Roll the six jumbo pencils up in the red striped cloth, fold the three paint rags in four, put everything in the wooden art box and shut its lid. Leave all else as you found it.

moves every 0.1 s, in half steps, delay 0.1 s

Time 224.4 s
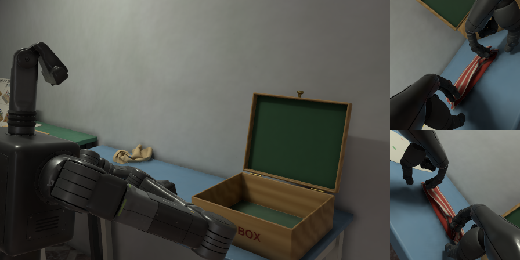C514 R473639562523593528526466590032t515524624i524570625m506570626r490540566l479539560e510614470 L446638590523593528412533465031t515477625i523430625m506430626r490460566l479461559e342606603

R485470491492506503500 L497474492496514505500t500502500i500498500
R486464498488510507500t500496500i500504500m500504499e498482547 L502472496495522509500t500503500i500497500m500497500
R490466503483514508500t500497500i500503500m500502499e496478556 L506474501493526511500t500502500i500498500m500498500
R500470510483508511500t500497500i500503500m500503500 L511476507493528511500t500504500i500496500m500496500
R511476514484500512500t500498500 L515478509492528509500t500502500i500498500m500499500
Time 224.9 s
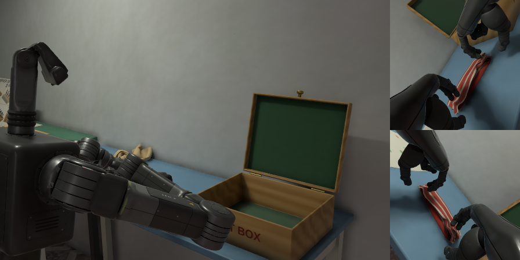C514 R471631562520597516535478591041t515519624i524575625m507575625r490540566l479539560e509610479 L447633590521596520405525480039t515480625i524426625m506426626r490460566l479461559e340598605

R524480517485494517500 L520480512490522513500t500503500i500498500m500498500
R529484521485492517500 L525480516488516517500i500499500e533460513
R533486523486492518500 L532480521486512518500
R533486523488492517500 L534482524485510519500
R533486523488490517500 L537484525485510519500
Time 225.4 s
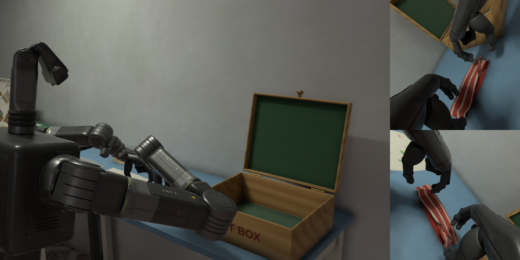C514 R476628566506600505532493595043t515518624i524576625m507576625r490540566l479539560e511606480 L452629593511599508401512492044t515483625i524424625m506424626r490460566l479461559e345590607

R533488523488490517500 L538484526486510521500
R533490523488490517500 L538486526486510521500
R530494522488492517500 L537490527486510521500
R531500524488492517500 L535498526485510519500
R530504522488492517500 L535502526484510518500
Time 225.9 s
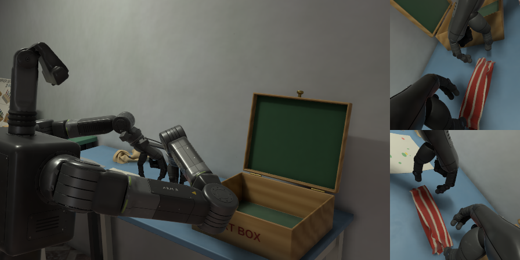C514 R484627572491599494524508597043t515518624i524576625m507576625r490540566l479539560e512603482 L461627600493600495400493501044t515483625i524424625m506424626r490460566l479461559e361586608

R529508521489494516500 L533508523487508515500
R524508517493494513500 L528508519490508513500
R517506512495496509500 L519506515493506511500
R512502509496496505500 L513504510493504508500
R505500504498498504500 L506502505
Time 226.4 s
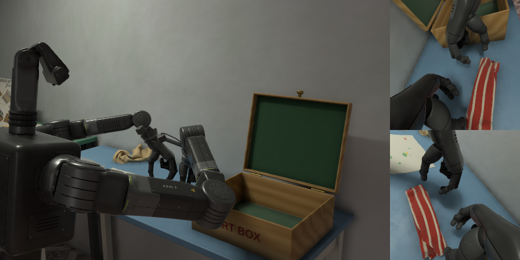C514 R490629577480597485517519597043t515518624i524576625m507576625r490540566l479539560e510602487 L468629605480597485402481509044t515483625i524424625m506424626r490460566l479461559e376585605

hold
R499498498
hold
hold
R496502498498500494500 L496502495504500502500
R490506497495500491500 L495506491510500503500
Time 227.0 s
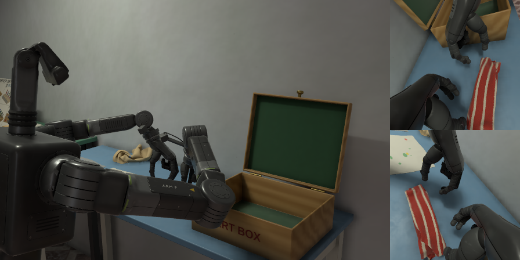C514 R490629577479596484516519597043t515518624i524576625m507576625r490540566l479539560e510602487 L468629606479597484402480509044t515483625i524424625m506424626r490460566l479461559e379585604

R483512498492498486500 L492512486515502503500
R481516495489496483500 L489516483519502505500e494490502
R481520495490496480500 L489518483519502505500
R482522494491498482500 L491518485518502504500
R486520495 L491520489512502503500
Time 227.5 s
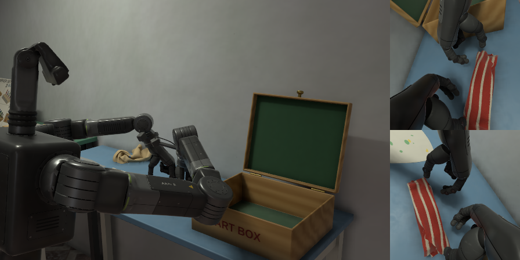C514 R488633576491597478517524596043t515518624i524576625m507576625r490540566l479539560e509601491 L467633603476597497403476508044t515483625i524424625m506424626r490460566l479461559e377584604

R492518496496500495500 L494520492
R498514497 L496516495
R498510497 L498510497
hold
R499500498
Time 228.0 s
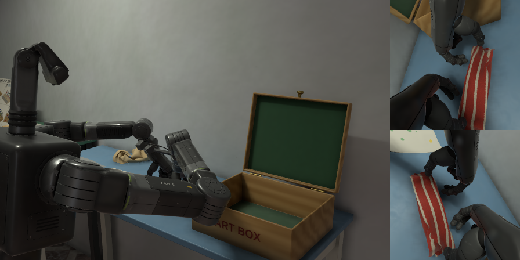C514 R486637575496597474518526595043t515518624i524576625m507576625r490540566l479539560e508602492 L465637602474597502404474507044t515483625i524424625m506424626r490460566l479461559e377585604

L499498498
hold
hold
R496496498e503494500 L496496498
R495496496 L495496496
R491494495501498502500 L492494493
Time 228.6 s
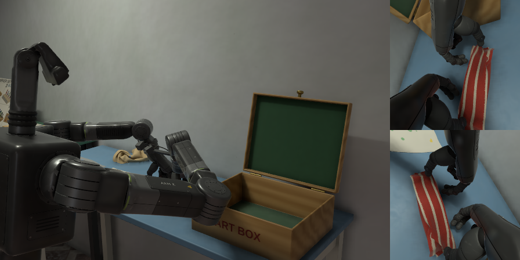C514 R486637575496597475518526595043t515518624i524576625m507576625r490540566l479539560e508602491 L465637602474597502404474507044t515483625i524424625m506424626r490460566l479461559e376585605

R488494491 L491494492
R488492491 L490492490
R490492490 L488492491
R491492492 L488492491
R488492491 L488492491
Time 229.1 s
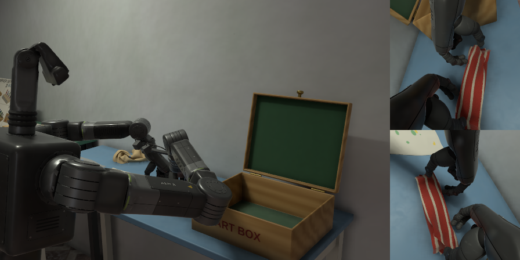C514 R483636573496597475517525595043t515518624i524576625m507576625r490540566l479539560e509602491 L463636600474597502404474507044t515483625i524424625m506424626r490460566l479461559e374585605

R488494491 L488492491
R488494491 L488494491
R490496490 L488496491
R487496490 L490498490
R487498490 L488498491
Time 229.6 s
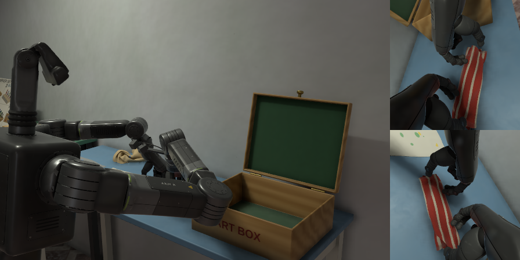C514 R481635572496597475517526595043t515518624i524576625m507576625r490540566l479539560e509602490 L460635598474597502404474507044t515483625i524424625m506424626r490460566l479461559e372585606

R488498491 L488498491
R488498491 L487498490
R488498491 L489498489
R489498489 L490498490
R489498489 L488498491
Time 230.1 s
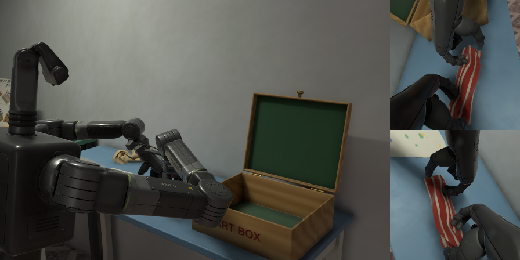C514 R478635569496597475517526595043t515518624i524576625m507576625r490540566l479539560e509603489 L458635596474597502404474507044t515483625i524424625m506424626r490460566l479461559e369585607

R488498491 L488498491
R488498491 L488498491
R488498491 L491498492
R491498492 L491498492e494494502
R492498493 L492498493
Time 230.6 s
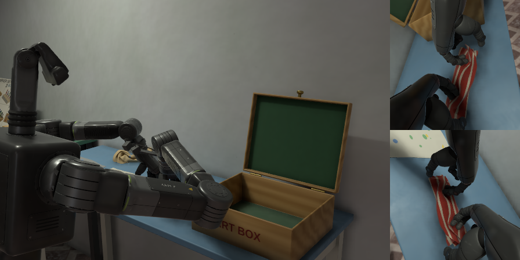C514 R475635568496597475517525595043t515518624i524576625m507576625r490540566l479539560e509603489 L455636594474597502404474507044t515483625i524424625m506424626r490460566l479461559e367585607

L494496495
hold
hold
hold
R495498494503500500500 L495500496499500498500
R494498489 L489500496499500496500
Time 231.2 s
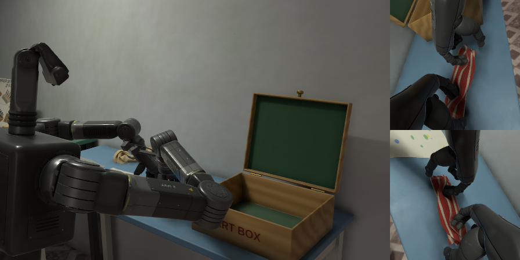C514 R475635567496597475517526595043t515518624i524576625m507576625r490540566l479539560e509603489 L454635593474597502404474507044t515483625i524424625m506424626r490460566l479461559e367584607

R491500485507502499500 L482500494499500493500
R488500481509502498500 L479500493500500490500
R486502478509500498500 L478502492498500491500
R487502480509500498500 L478502492498500491500
R487504480 L478504492
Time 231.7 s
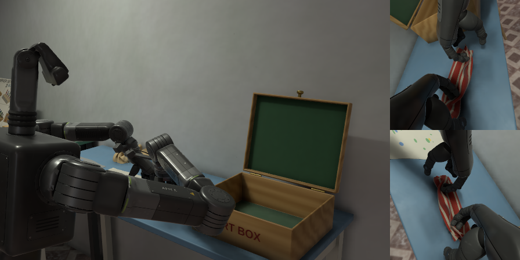C514 R472636563496598481517519597043t515518624i524576625m507576625r490540566l479539560e510605485 L450636592481598501402481507044t515483625i524424625m506424626r490460566l479461559e360586608

R487504480 L478504492
R490504480 L479504493
R490506480 L479506493
R488506481 L478506492
R486504483 L478504492
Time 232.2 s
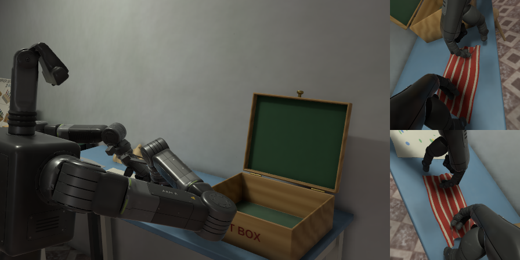C514 R470638559496598483518518597043t515518624i524576625m507576625r490540566l479539560e511607481 L445638590482598501402482508044t515483625i524424625m506424626r490460566l479461559e354587608

R485504481 L480504490
R486504483e501498492 L481506489
R486506483 L481506489
R485502484 L481502489
R485500484503500500500 L483498491500500497500
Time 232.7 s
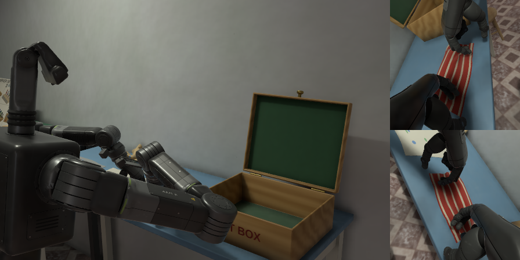C514 R466639554496598483518518597043t515518624i524576625m507576625r490540566l479539560e511608479 L440640588482598501402482508044t515483625i524424625m506424626r490460566l479461559e349588608

R488492484504500499500 L482492494501500494500
R491486485506500498500 L484486495499500493500
R493482485509500498500 L484482495498500491500
R495482486509500498500 L485482494498500491500
R496484488507500499500 L488484497499500493500
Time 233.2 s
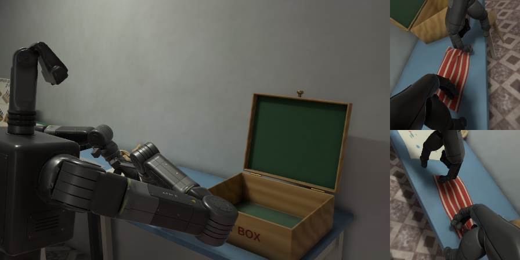C514 R464637551497599488518512598043t515518624i524576625m507576625r490540566l479539560e511608477 L437637587488599500401488508044t515483625i524424625m506424626r490460566l479461559e344588608

R495488491504500499500 L492488496501500494500
R495492494504500499500 L493492498
hold
L499496498
R500498497
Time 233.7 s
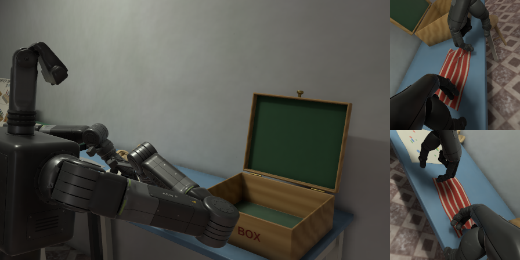C514 R463635550498600491518509598043t515518624i524576625m507576625r490540566l479539560e512608475 L435635587491600501401491507044t515483625i524424625m506424626r490460566l479461559e340587607

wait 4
L500498497
hold
hold
hold
R502484506 L495488506
R504472512 L491478517
R507456522 L486464531
R508450529t500498500i500502500m500502500 L482458539i500499500m500499500
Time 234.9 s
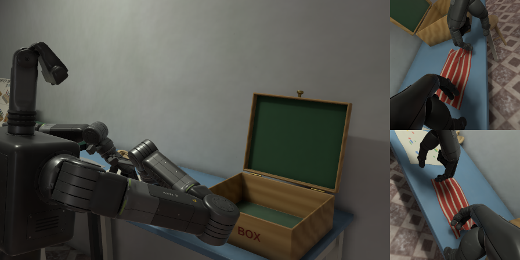C514 R464633551498600492518509598043t515518624i524576625m507576625r490540566l479539560e512607476 L435633588491600501401491507044t515483625i524424625m506424626r490460566l479461559e339586607

R509454534502508499500 L481454548499498498500
R507466532503514498500t500498500i500502500m500502500 L478460550499494498500t500502500i500498500m500498500
R505480532504520499500t500498500i500502500m500502500 L478466553500486497500i500498500
R503488533506522498500t501497500i500503500m500502500 L477472556501482494500t500502500m500498500e469484493
R504494535506526498500m500503500 L478476560502478493500t500503500i500497500m500497500
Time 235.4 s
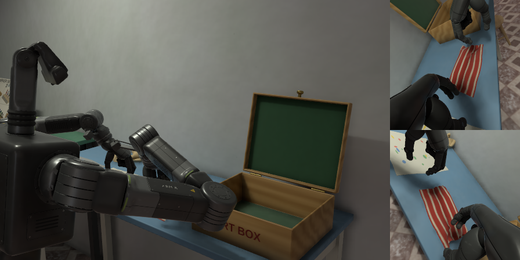C514 R466624560498600493528507596049t514515624i524579625m507579625r490540566l479539560e510602487 L429624601492600500400492501047t515484625i524422625m506422626r490460566l479461559e331582606

R503492533505526496500t500498500i500502500 L477480561501476494500i500498500m500498500
R503492533505524496500t500497500i500502500m500503500 L477480561501476494500t500504500i500497500m500497500
R503492533506524498500i500502500 L477482558501478494500t500502500
R503494530506522498500t500497500i500503500m500502500 L479482554502480493500t501503500i500497500m500497500
R504494525504520499500m500502500e488490527 L481484548502482496500
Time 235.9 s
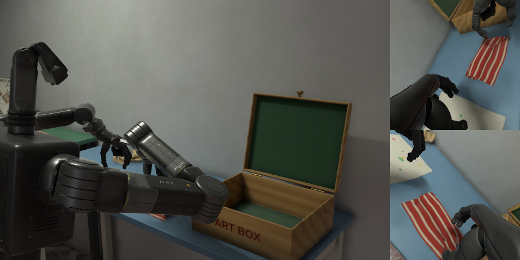C514 R467622570499600498548502588056t515511624i524582625m507583625r490540566l479539560e506601495 L424619617498600499402498482055t514488625i524418625m506418626r490460566l479461559e324581604

R502496519503514498500 L485486537502486496500t500502500i500498500m500498500
R501496512502510499500 L492490522502490499500
L496494511t500501500
L498496501500498500500
R502498499502500499500 L500496497
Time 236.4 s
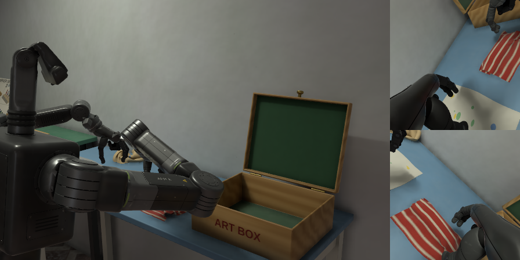C514 R467622574500600500556500583059t515510624i524584625m507584625r490540566l479539560e504600499 L421617624500600500404500473059t515490625i524416625m506416626r490460566l479461559e322580603

hold
R500498497
Rt500499500i500502501
Rt500494501i499507502m499504501r500499505l500500501
Rt500487501i498514501m499511501r499502527l501498514
Rt500482499i497514499m498517500r496529551l499510538
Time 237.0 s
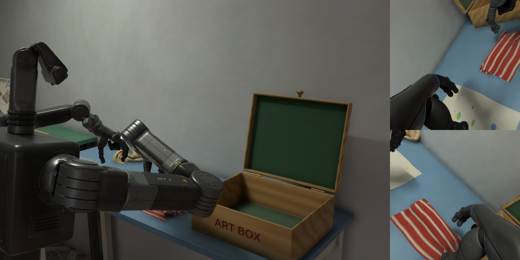C514 R467622574501600500556500583068t515506625i523590627m506587626r490539570l479538561e504600499 L421617624500600500404500473060t515491625i524416625m506416626r490460566l479461559e322580603

Rt500485498i498513497m498517499r498557548l494542546
Rr499556526l492562527
Rr500537504l495549504
Rr500518498l499526493
Rl500511495
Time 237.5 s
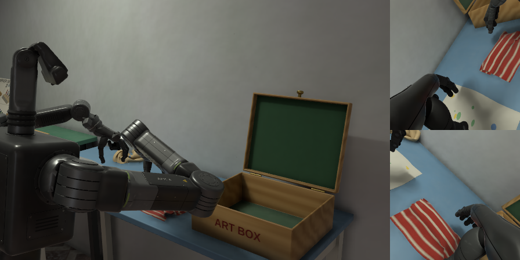C514 R467622574500600500556500583096t515488623i521605624m504606625r487601623l472597606e504600499 L421617624500600500404500473060t515491625i524416625m506416626r490460566l479461559e322580603

Rt500502501i500498501m500498500r500501499l500503498
R500500503500504500500t500501500i500500501m500499500r500500499l500501499
R503504510500510500500t500502501i500498501m500498500r500498500l500499500
R506512521500516500500
R509518528501522502500t500503501l499501500
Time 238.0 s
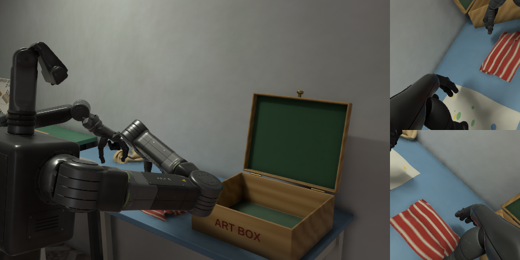C514 R468623576500600500561500579096t515490624i521604625m504604625r487604622l473600605e503600501 L421617624500600500404500473060t515491625i524416625m506416626r490460566l479461559e322580603

R509520531501526502500t500505501i500499500r500498500l499502499
R510520533500528500500t500501500i500501500r500499500l499501500
R509522531500526500500t500502500i500498500m500499500r500497500
R507526525500524500500t500514502i500492502m500495500r500496500l500498501e481498525
R505530516502516499500t500502500i500496500m500497500r500498500e494490515
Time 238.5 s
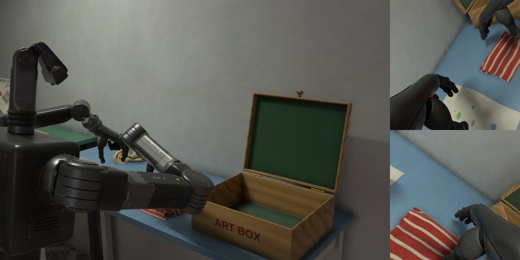C514 R470629584499600499577501564089t515497625i521600626m504602625r487600622l472599605e497602507 L421617624500600500404500473060t515491625i524416625m506416626r490460566l479461559e322580603

R503532510502508499500t500503500i500497500r500497500l500499501e502484506
R502534503t501512501i500493501m500496501e503494498
R503532500t500498499i500499500m500496500e502504496
R500526497t500502500i500498500m500498500r500499500
R499520498t500491499i500505499l500502499
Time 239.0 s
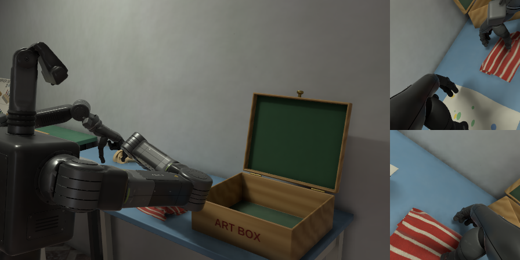C514 R470637586500600500579500561077t515503626i521594626m504597626r487598622l472598606e498601508 L421617624500600500404500473060t515491625i524416625m506416626r490460566l479461559e322580603

R499508498t500495499i500502499m500499500l500499500
Rm500499500l500499500
R500498497
hold
hold
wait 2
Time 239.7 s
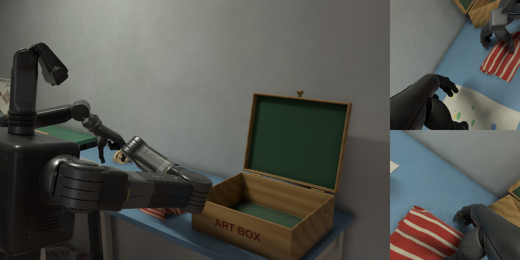C514 R470639586500600500579500561084t515497624i521596625m504596625r488597622l472597606e497602507 L421617624500600500404500473060t515491625i524416625m506416626r490460566l479461559e322580603

hold
R501498494
hold
R500498497
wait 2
R500500497t500501500i500499500r500499500
R500504497t500502500i500498500m500498500r500498500l500499501
R500510497t500505501i500497501m500499500
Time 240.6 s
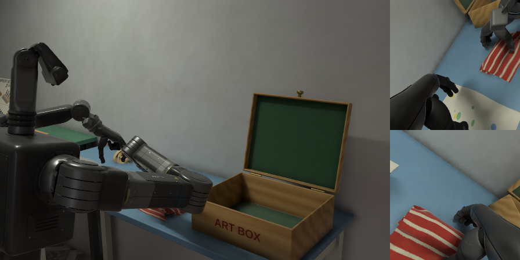C514 R470640586500600500579500561083t515498624i521596625m504596625r488597622l472597606e498603507 L421617624500600500404500473060t515491625i524416625m506416626r490460566l479461559e322580603

R502512499t500502500i500498500m500498500l500498501
R502512499t500503500i500498500m500499500r500499500
R502510499t500507500i500496500m500498500r500498500
R502508499t500499500i500501500m500499500l501499500
R502504499i500501500r500499500l501499501
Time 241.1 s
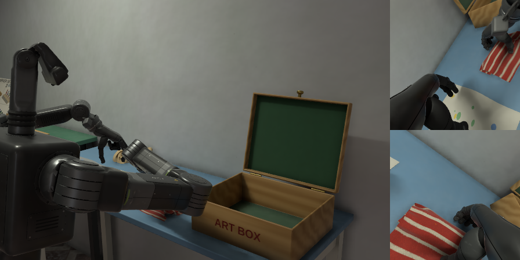C514 R470643586500600500579500561075t515503625i521592625m504594625r488595622l472595607e497604507 L421617624500600500404500473060t515491625i524416625m506416626r490460566l479461559e322580603

Ri500502500l501500500
Rl500501500
Rt500501500r500497500l500498501
R499498498t500505500i500497500m500499500
Rt500501500i500498500m500498500r500498500l500499500
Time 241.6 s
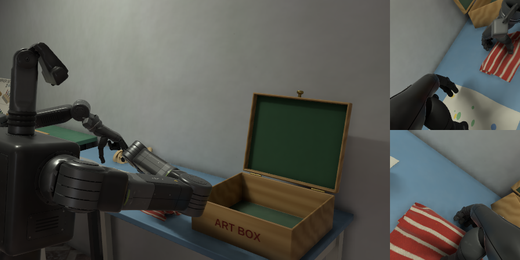C514 R471643586500600500579500561077t515501625i521593626m504593625r488592622l473594607e497604506 L421617624500600500404500473060t515491625i524416625m506416626r490460566l479461559e322580603

Rt500501500i500499500m500499500l500499500
R500498497t500506500i500497500m500497500
Rt500501500i500499500m500499500
Rt500505500i500497500m500498500r500495500l499499500
Rt500499500i500501500m499500500r500496500l499500500
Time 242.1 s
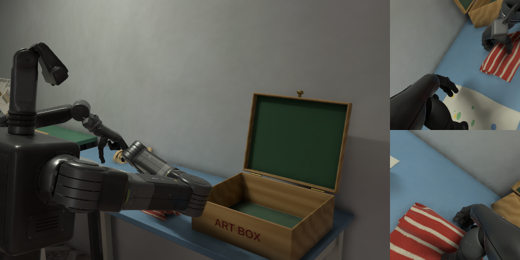C514 R470644586500600500579500561069t515506625i521590626m504591625r488591622l473589609e497604507 L421617624500600500404500473060t515491625i524416625m506416626r490460566l479461559e322580603

Rt500504500i500498500m500499500r500495500l499499500
Rt500499500m500498500r499500500l499504499
Rt500502500i500499500m500499500r500498500l499501499
Rt500507500i500496500m500497500r500498500l499500499
Rt500502500m500495500r500498500l500500499
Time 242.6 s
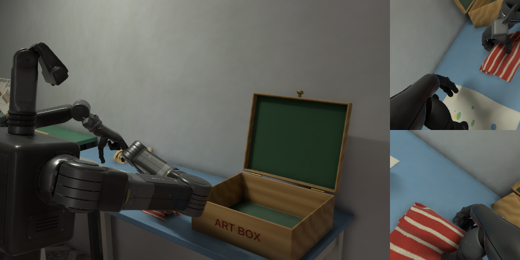C514 R470644586500600500579500561064t515510625i521587626m504589625r487585622l472586610e497604507 L421617624500600500404500473060t515491625i524416625m506416626r490460566l479461559e322580603

Rt500502500i500498500m500498500r500497500l500498500
Rt500498500i500499500m500498500r500501500l500501500
Rm500499500r500501500
Ri500501500r500498500l500498500
Rt500504500i500498500r500495500l500496500
Rt500501500m500498500r500498500l500499500
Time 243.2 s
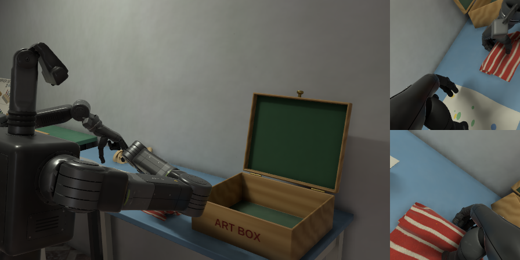C514 R470644586500600500579500561059t515511625i521585626m504585626r487582622l472583609e497604507 L421617624500600500404500473060t515491625i524416625m506416626r490460566l479461559e322580603

Rt500501500i500499500m500499500r500497500l500498500
Rt500506499i500496499m500497499r500497500l500497500
Rt500512498i500494499m500496499
Rt500513498i500493499m500495499r500497500l500497500
Rt501512499i500493500m500495500r500496500l500496500
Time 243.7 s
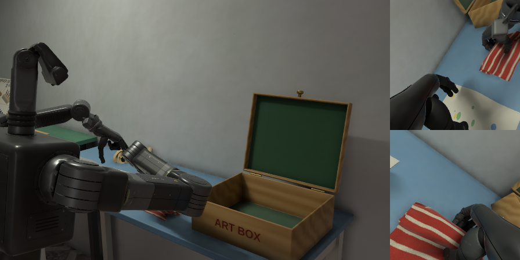C514 R470643586500600500579500561048t515518624i521580625m504581625r487579622l472580609e497604507 L421617624500600500404500473060t515491625i524416625m506416626r490460566l479461559e322580603

Ri500493500m500495500r500495500
Rt501511499i500493500m500495500r500498500l500497500
Rt500512498i500492499r500498499l500497500
Rm500495499r500498499
hold
